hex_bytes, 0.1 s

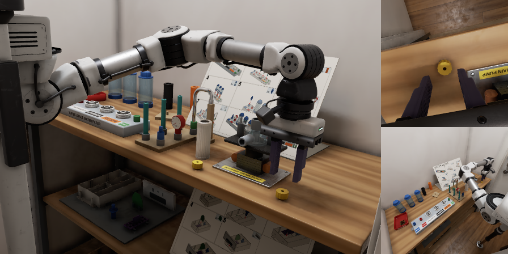R 209 303 671, 0 100 0, -76 0 65, 40. Base. Camera 365, 1 31 95, 100 -5 0

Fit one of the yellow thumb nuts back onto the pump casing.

8017FF871800800800A32800800800
